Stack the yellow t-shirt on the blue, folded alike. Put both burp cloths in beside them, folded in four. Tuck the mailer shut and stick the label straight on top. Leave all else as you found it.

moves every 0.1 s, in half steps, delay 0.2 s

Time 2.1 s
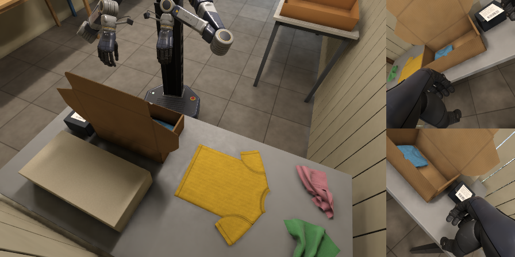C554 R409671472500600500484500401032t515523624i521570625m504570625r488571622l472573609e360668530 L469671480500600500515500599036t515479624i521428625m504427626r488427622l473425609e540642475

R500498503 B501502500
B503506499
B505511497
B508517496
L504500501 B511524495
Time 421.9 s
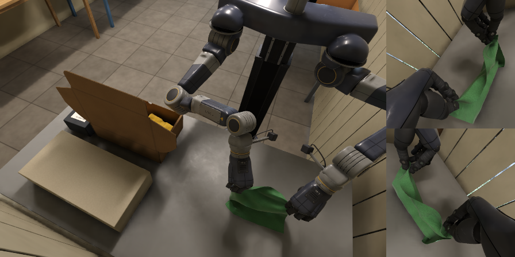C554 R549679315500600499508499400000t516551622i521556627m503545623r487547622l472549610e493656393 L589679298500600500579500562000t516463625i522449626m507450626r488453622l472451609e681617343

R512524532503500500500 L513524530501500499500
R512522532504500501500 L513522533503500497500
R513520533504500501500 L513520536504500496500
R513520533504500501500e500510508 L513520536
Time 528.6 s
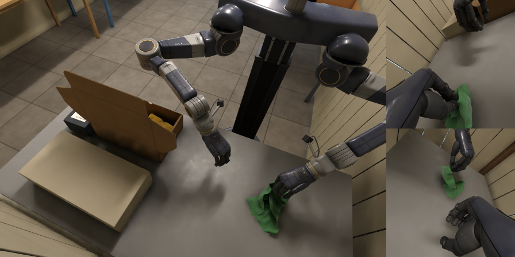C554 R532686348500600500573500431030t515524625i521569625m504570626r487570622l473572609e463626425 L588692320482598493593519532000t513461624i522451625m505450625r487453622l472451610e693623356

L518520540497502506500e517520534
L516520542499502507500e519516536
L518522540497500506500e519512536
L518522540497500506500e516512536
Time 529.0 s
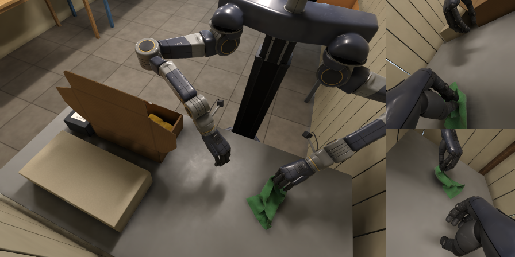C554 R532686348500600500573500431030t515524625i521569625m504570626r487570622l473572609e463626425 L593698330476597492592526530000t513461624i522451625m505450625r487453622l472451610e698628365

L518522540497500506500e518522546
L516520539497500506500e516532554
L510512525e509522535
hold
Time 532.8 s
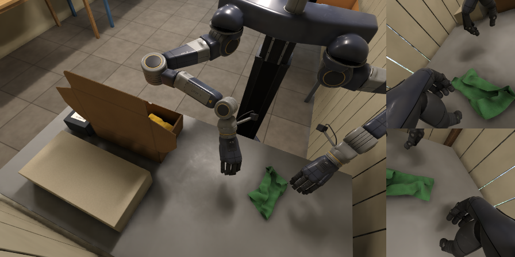C554 R546687338500600500515500401038t515521625i521573625m504574626r487574622l473575609e473630403 L607684320491599495584510554040t515481624i521426625m504426625r488425622l473423609e701617370

R529504480500536500500 L516488455503488494500
R530506481500536500500e554508443 L513488455503488494500
R530508479499534501500 L509494460501490496500
R531514477500532500500 L504500466501492499500
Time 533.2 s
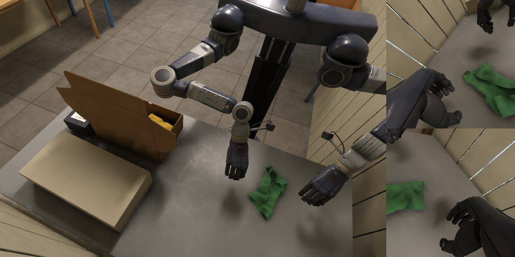C554 R552689333500600500487500401038t515521625i521573625m504574626r487574622l473575609e483634391 L610682309495600497579505562040t515481624i521426625m504426625r488425622l473423609e699614366

R534516477500532500500 L501504469501492499500
R534514477499532501500 L501504469501492499500
R533514478500530500500 L500502467501494499500
R533514478500530500500e562508467 L500502467500494497500
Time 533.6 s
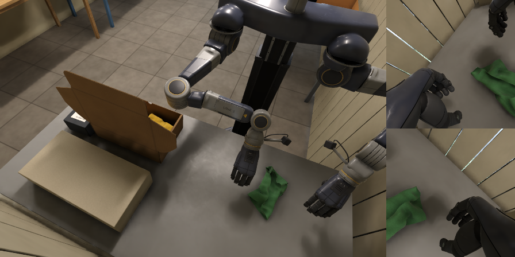C554 R560692327500600500463500407038t515521625i521573625m504574626r487574622l473575609e496638381 L611682301497600499575503566040t515481624i521426625m504426625r488425622l473423609e697615361

R533514478499532499500e565506470 L500502467501492496500
R533514478499532499500 L501504469503492497500
R533514478500530500500 L501504469501494499500
R531512480499528501500 L500502470501494499500
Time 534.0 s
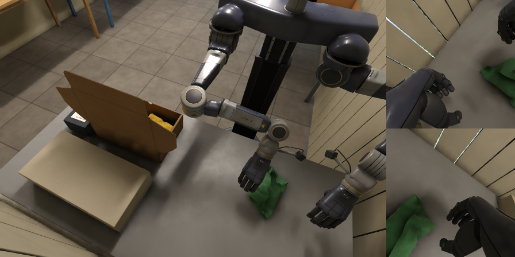C554 R568696321500600500439500421038t515521625i521573625m504574626r487574622l473575609e511640375 L612684293499600501571500571040t515481624i521426625m504426625r488425622l473423609e693615356

R518508489499518501500 L500500482
R504502498 L500498497499498499500
hold
hold
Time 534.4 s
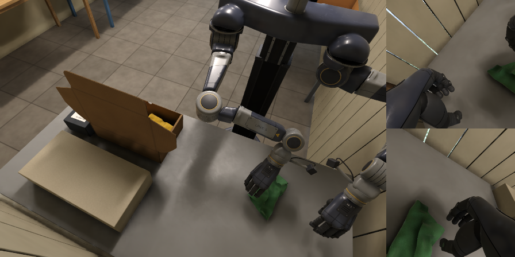C554 R572697319499600500431500428038t515521625i521573625m504574626r487574622l473575609e520641372 L612684289500600501569500573040t515481624i521426625m504426625r488425622l473423609e691616354

hold
hold
R500516497t500503500i500497500m500497500r500497500l500498500
R498532493t500506499m500498499
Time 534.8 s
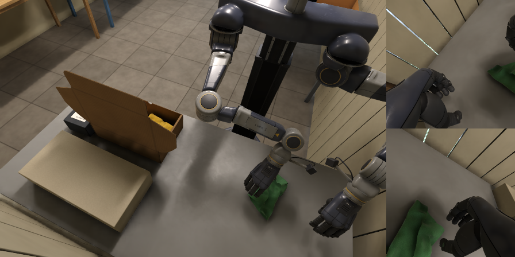C554 R572698319500600500431500428038t515521625i521573625m504574626r487574622l473575609e520641373 L612684289500600501569500573040t515481624i521426625m504426625r488425622l473423609e691616354

R497538492t500502500m500497500l500498500
R495536493500500497500e503510503
R497530497m500499500
R497522500
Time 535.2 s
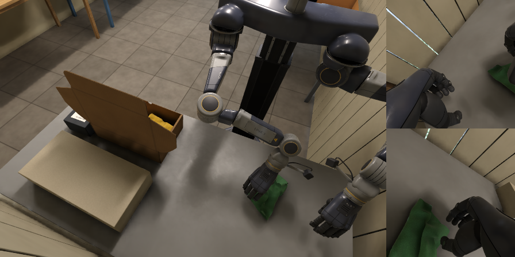C554 R571706316500600500431500428032t515524624i521570625m504570626r487571622l473573609e521644373 L612684289500600501569500573040t515481624i521426625m504426625r488425622l473423609e691616354

R499518501
R499516501
R500510503
hold
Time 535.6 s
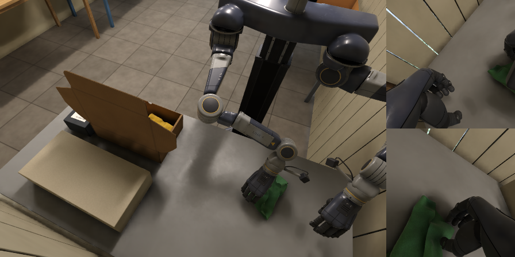C554 R571710316501600500431501428032t515523625i521570625m504570625r487571622l473573609e522646374 L612684289500600501569500573040t515481624i521426625m504426625r488425622l473423609e691616354

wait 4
R497498503
hold
hold
hold
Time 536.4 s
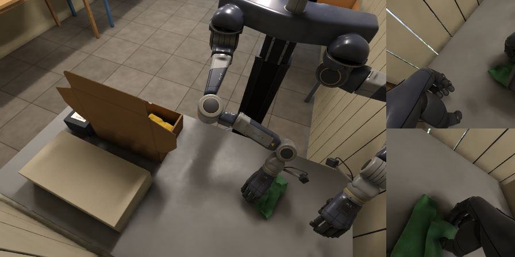C554 R571711316501600500431500428032t515523625i521570625m504570625r487571622l473573609e521646374 L612684289500600501569500573040t515481624i521426625m504426625r488425622l473423609e691616354

R499502501
R499506501
R500506503
R500504503
R499504501
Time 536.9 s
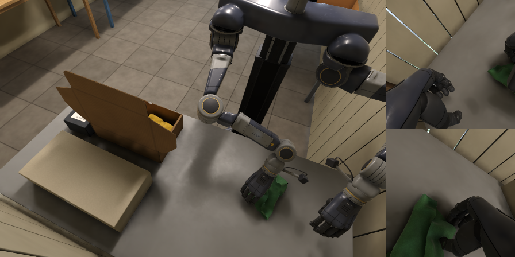C554 R571712316501600500431501428032t515523625i521570625m504570625r487571622l473573609e522647374 L612684289500600501569500573040t515481624i521426625m504426625r488425622l473423609e691616354

hold
R499504504
Rt501500500
hold
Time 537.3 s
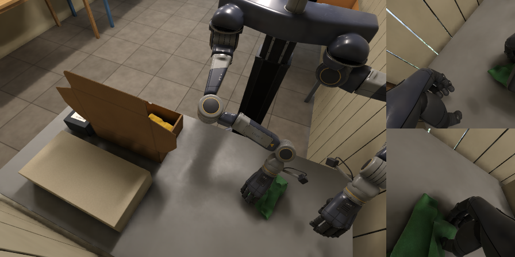C554 R571712316501600500431501428032t515524624i521570625m504570625r487571622l473573609e522647374 L612684289500600501569500573040t515481624i521426625m504426625r488425622l473423609e691616354

hold
Rt501505500i500495500m500495500r500494500l500495500
hold
Rt500505500i500495500m500495500r500494500l500495500
Rt500504500i500495500m500495500r500494500l500495500
Rt500504500i500495500m500495500r500494500l500495500
